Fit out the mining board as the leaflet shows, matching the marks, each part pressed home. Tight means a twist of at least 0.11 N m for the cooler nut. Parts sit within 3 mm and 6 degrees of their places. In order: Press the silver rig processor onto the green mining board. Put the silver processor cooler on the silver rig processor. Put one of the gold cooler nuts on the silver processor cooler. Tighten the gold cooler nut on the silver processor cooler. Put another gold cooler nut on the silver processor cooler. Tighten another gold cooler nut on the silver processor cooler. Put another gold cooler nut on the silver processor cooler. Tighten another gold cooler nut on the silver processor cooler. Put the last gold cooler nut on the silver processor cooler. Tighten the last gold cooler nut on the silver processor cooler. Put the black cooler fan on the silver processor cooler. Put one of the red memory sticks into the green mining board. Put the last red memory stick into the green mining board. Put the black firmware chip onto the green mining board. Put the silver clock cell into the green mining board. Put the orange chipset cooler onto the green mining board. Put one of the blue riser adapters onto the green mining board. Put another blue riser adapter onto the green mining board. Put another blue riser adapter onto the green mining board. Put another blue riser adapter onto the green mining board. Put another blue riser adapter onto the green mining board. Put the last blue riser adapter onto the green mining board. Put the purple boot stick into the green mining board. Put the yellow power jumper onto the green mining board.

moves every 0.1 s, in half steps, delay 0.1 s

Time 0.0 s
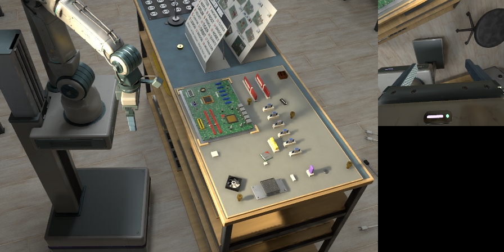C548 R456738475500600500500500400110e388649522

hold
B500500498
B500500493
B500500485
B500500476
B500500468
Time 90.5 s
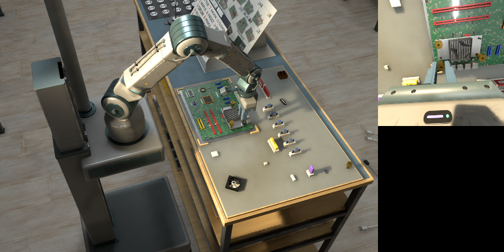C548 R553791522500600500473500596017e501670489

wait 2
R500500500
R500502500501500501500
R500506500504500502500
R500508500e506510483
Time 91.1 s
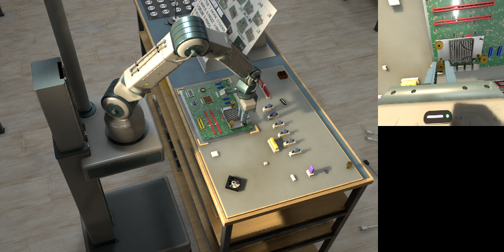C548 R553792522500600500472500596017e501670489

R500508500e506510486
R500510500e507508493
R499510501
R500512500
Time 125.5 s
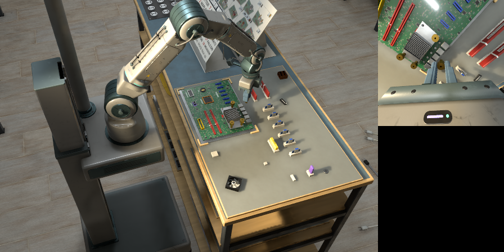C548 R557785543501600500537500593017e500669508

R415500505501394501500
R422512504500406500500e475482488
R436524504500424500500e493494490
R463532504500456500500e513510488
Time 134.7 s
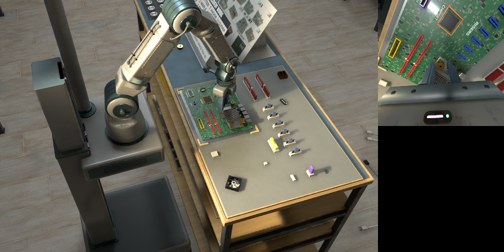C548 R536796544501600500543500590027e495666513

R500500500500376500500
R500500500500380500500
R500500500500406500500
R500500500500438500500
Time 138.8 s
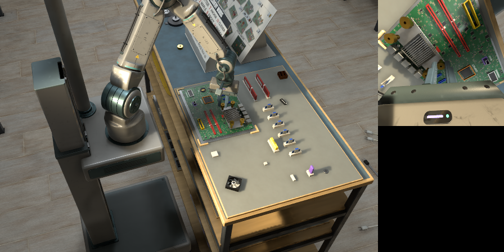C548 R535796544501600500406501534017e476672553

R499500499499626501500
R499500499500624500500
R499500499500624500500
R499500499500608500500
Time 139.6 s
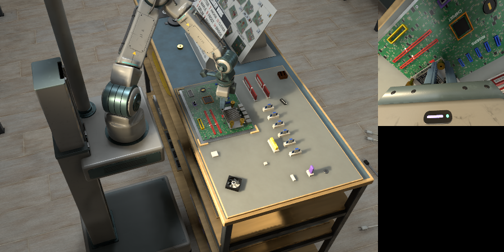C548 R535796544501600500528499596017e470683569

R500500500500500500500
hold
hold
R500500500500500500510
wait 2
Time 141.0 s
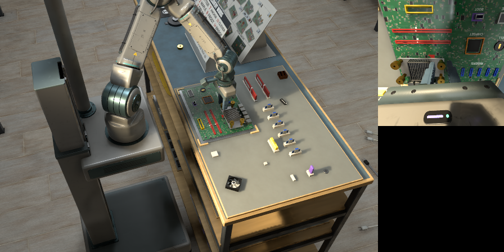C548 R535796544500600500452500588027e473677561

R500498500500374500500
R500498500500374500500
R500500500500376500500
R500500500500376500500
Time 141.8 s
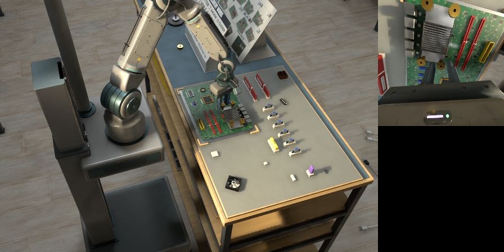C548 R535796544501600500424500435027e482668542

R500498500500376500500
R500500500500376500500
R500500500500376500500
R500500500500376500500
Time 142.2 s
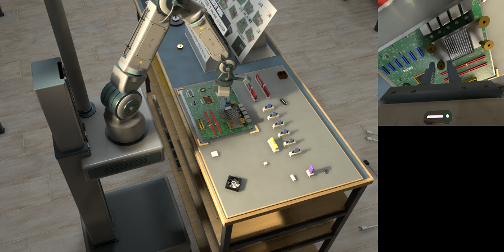C548 R536796544501600500503500400027e485666534

R500500500500376500500
R500500500501374501500
R500500500500374500500
R500500500500376500500
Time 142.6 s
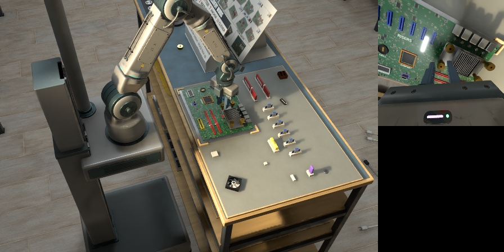C548 R536796544500600500586500449027e489665524

R500500500500376500500
R500500500500376500500
R499500499500376500500e514502468
R499500499500376500500
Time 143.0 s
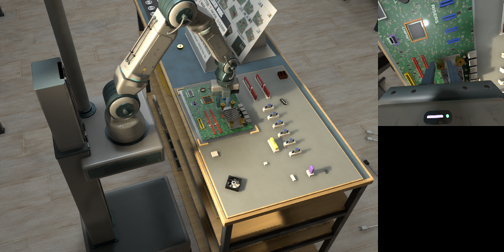C548 R536796544501600500597499524027e492665518

R500500500500376500500
R500500500500394500500
R500500500500426500500
R500500500500458500500
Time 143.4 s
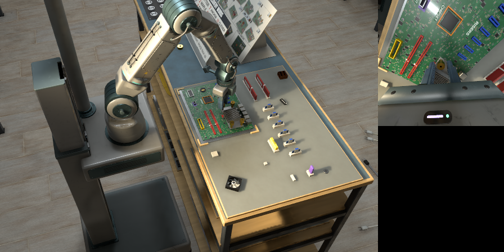C548 R536796544501600500541500591027e496666510

hold
hold
hold
R500500500500500500473
hold
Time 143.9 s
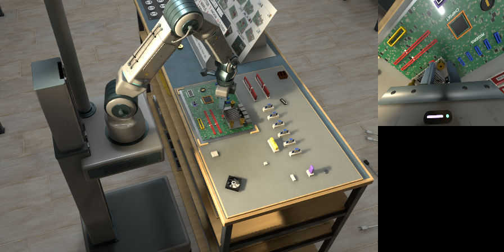C548 R536796544501600500530500596027e496666510

hold
hold
R500500500500522500500
R499498501500558500500
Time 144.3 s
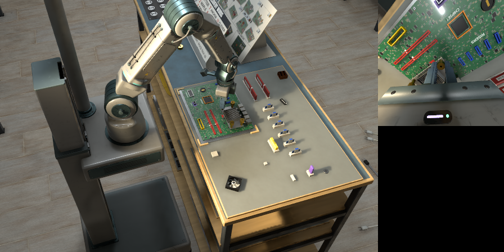C548 R536796544501600500529500596017e496666510

R499498501500592500500
R499500501500614500500
R500500500500622500500
R500498500500624500500e480494540
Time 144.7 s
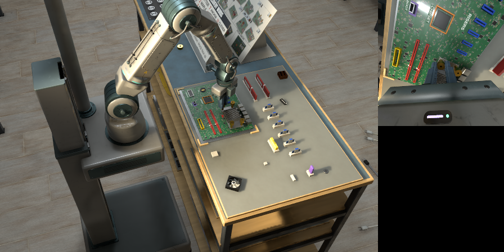C548 R536796544501600500577500564017e494666514

R500498500500624500500
R500498500500626500500
R500500500500626500500
R500500500500626500500
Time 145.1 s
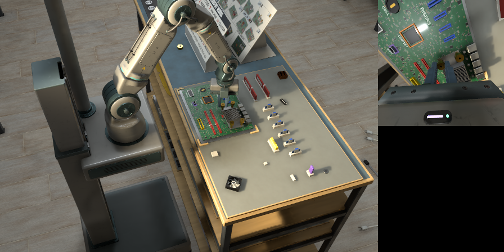C548 R535796544501600500598500481017e490665522

R500500500500624500500
R500500500500624500500
R500500500500624500500
R500498500500624500500
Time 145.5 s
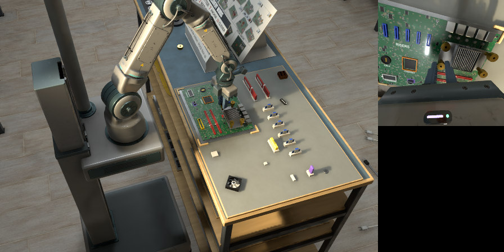C548 R535796544501600500547500412017e487665530

R500498500500624500500e480508546
R500498500500626500500
R500498500500626500500
R500498500500624500500
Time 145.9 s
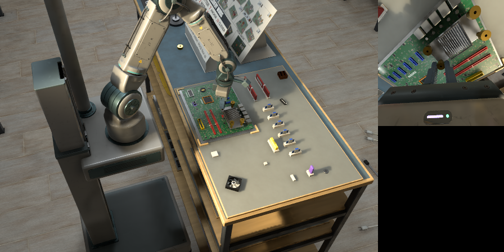C548 R535796544501600500451501413017e482667540

R500498500500624500500
R500498500500624500500
R499498499500608500500
R499498499500580500500
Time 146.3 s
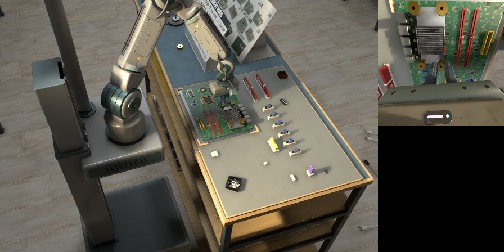C548 R535796544501600500404501472017e479669547

R499498499500554500500
R499498499500538500500
R499498499500532500500
R499498499500530500500
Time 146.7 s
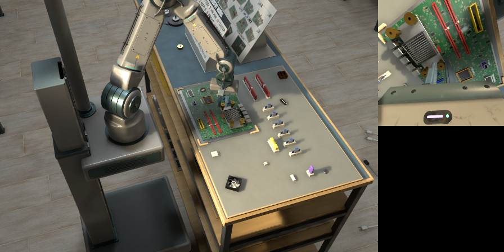C548 R535796544501600500401501516017e477671551

R499498499500526500500
R499498499500520500500
R499498499499514501500
R500500500500498500500
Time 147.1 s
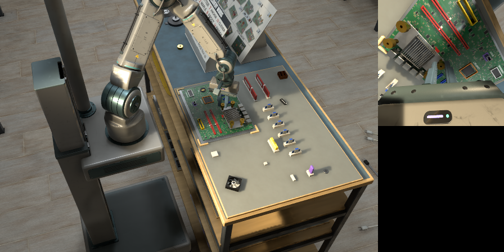C548 R535796544501600500406501534017e477672553

hold
hold
hold
hold
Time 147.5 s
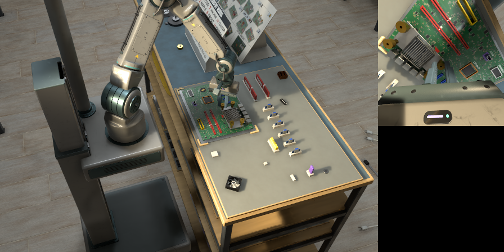C548 R535796544501600500406501533016e477672553

R499500499500500500512
hold
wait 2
R500498500
R502480496500496500500
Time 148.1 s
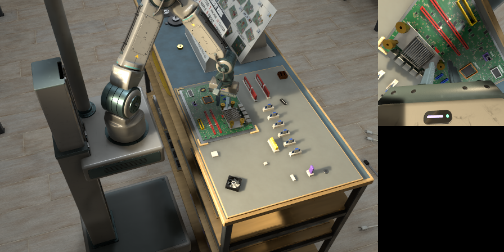C548 R535796544501600500406501533028e477672553

R502462487500492500500
R503460453500480500500
R505472414500464500500
R508486381500450500500
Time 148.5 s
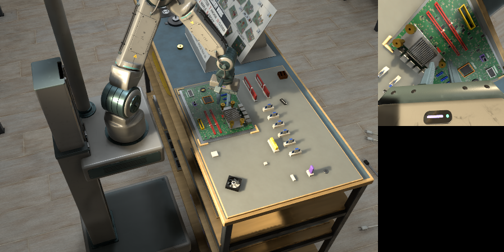C548 R536791540501600500404501526028e475668549

R507494366500440500500
R506498362499432501500
R509500362499426501500
R509500362499424501500
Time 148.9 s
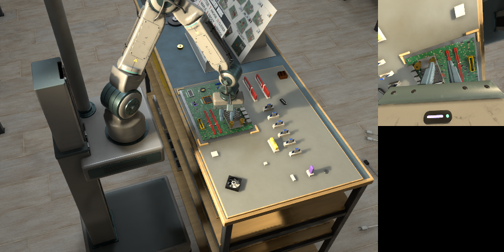C548 R537789514501600500401501486028e482663532

R507500360500424500500
R507500360500424500500
R510500360500426500500
R509508364499430501500
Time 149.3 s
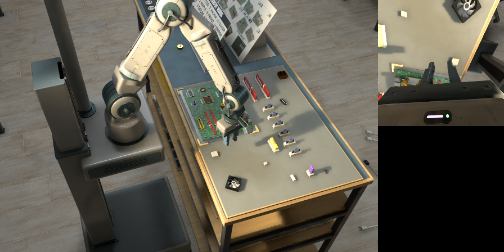C548 R539789481500600500426500432028e492663508

R507520371499438499500e537522422
R506538397499450499500
R504550428500462500500
R503550462500476500500
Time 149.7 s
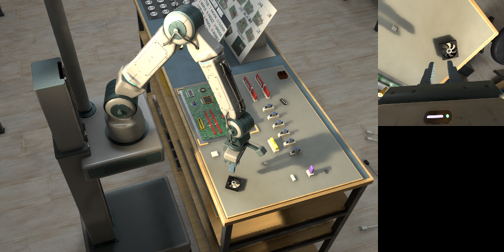C548 R541793459500600500456500410028e498667497

R501540483499486499500
R500522497499494499500
hold
R500500500
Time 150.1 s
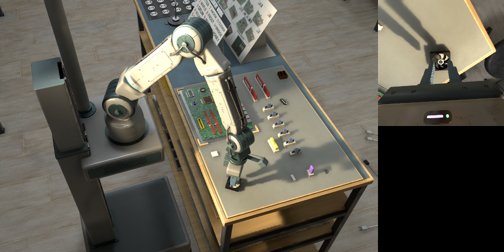C548 R541801454500600500468500405028e503672490

hold
R500500500500500500534
hold
hold
hold
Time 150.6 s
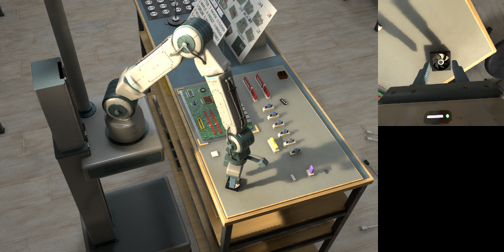C548 R541801454500600500468500405062e503672490

hold
R500510500
R500520500
R500526500
R500524500
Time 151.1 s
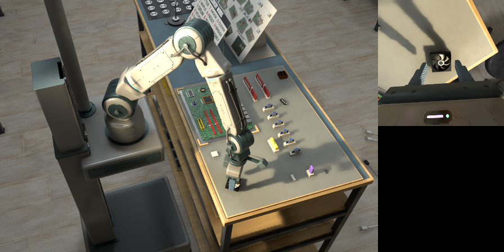C548 R541803454500600500468500405062e504673490

R500518500
R500512500
R500506500
hold
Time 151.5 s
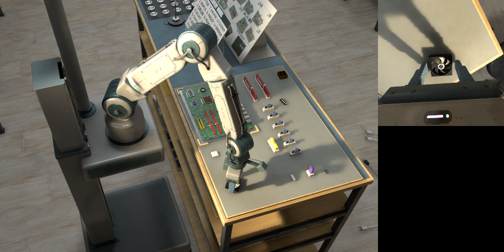C548 R541807454500600500468500405062e506675488

hold
R500500500500502500479
hold
hold
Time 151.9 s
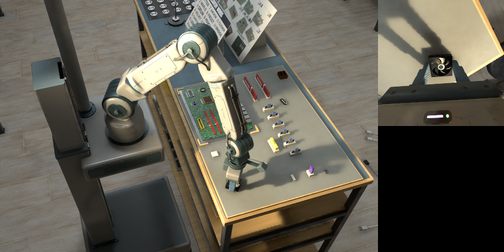C548 R541807454500600500467500406049e506675488

hold
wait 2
R499480501500498500490
R500458506500494500500
R500434524500490500500
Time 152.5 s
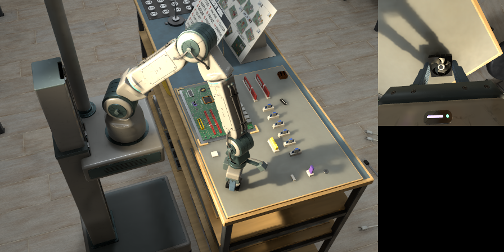C548 R541805454500600500468500405049e506675489

R502422547499484501500
R504428581499480501500
R505444606500476500500
R507466623500472500500
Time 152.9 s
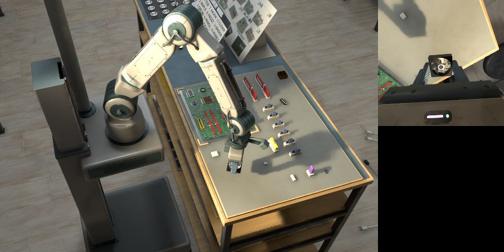C548 R542791466500600499479499402049e496666497

R507480629501470501500
R506492630501468501500
R506498630500468500500
R507500632500470500500
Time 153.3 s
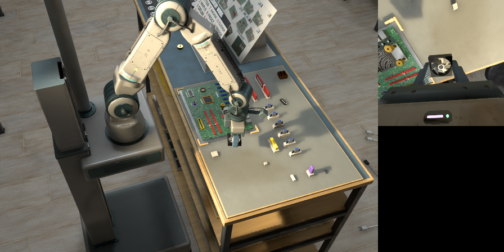C548 R543787496500600499504499400049e488661511

R507500632500472500500
R507502626501474501500
R506504616501476501500
R504514596500480500500e505516547
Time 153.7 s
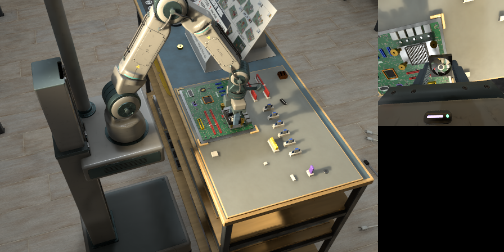C548 R544787519500600499521499402049e487662519

R503526574501486499500e511518542
R502532541e519518526
R502532514e521516511
R500520500500498500500
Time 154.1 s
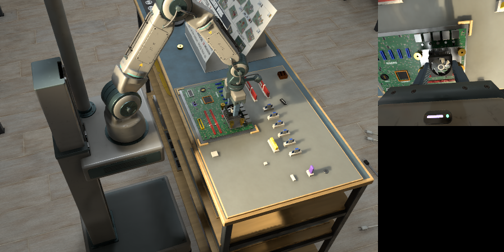C548 R545792533500600499529499404049e489665527

hold
R500498500500500500500
hold
R500500500
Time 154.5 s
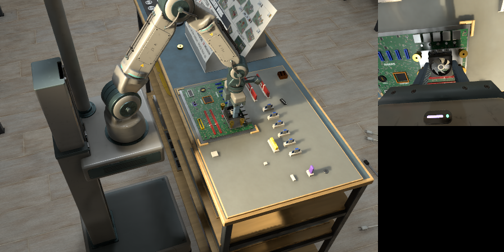C548 R545794533500600499529499404049e490666527

R500502500
R499504501
R500506500
R500508500
R500512500
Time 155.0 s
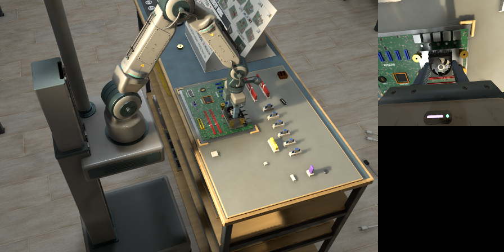C548 R545795533500600499529499404049e491667527

R500514500
R500514500
R500520500
R500524500
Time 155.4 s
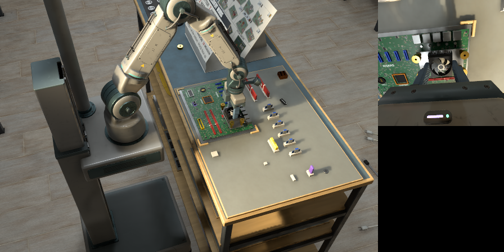C548 R545796533501600500529500404049e492667527

hold
R500518500
R500510500
R500504500
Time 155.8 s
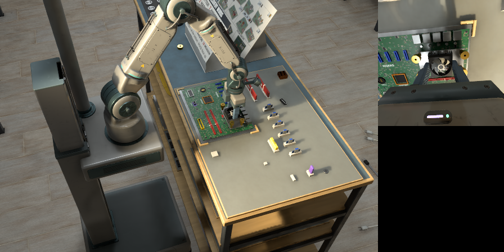C548 R545796533500600500529500404049e492667527

R500498500
R500496500
hold
hold
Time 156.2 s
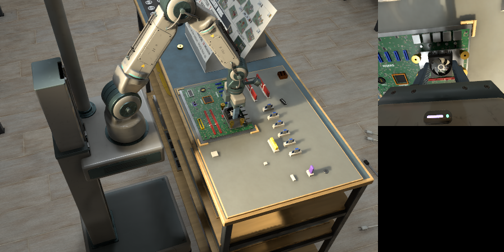C548 R545796533500600500529500404049e492667527

R500500500500500500500
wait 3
R500500500500500500511
hold
hold
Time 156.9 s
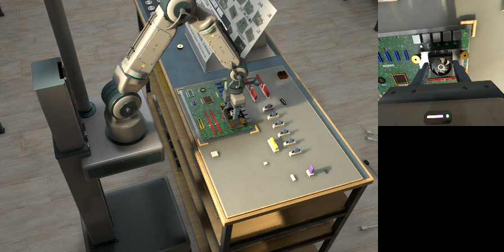C548 R545796533500600500529500404060e492667527

hold
R500492500500498500500
R501472501500494500500
R508458514500484500500
R521458541500464500500
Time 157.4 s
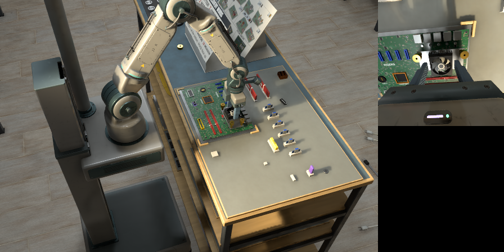C548 R545792533500600500532500405060e489665526

R535472565500444500500
R543488580500430500500
R543498580500424500500
R542500578500422500500
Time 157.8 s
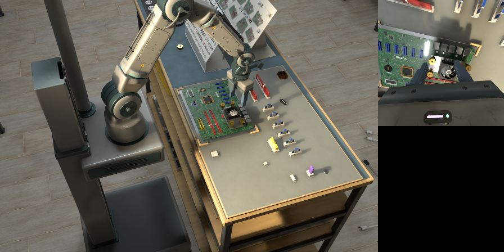C548 R551787544500600500562500422060e490667528

R542500575500422500500
R541500574500422500500
R541504574500422500500
R541508574501424499500
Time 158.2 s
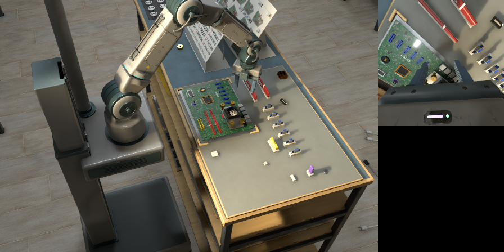C548 R560787562500600499596500473060e500675532

R538516571503432500500
R533528559503442500500
R524538543500456500500
R513538523500472500500
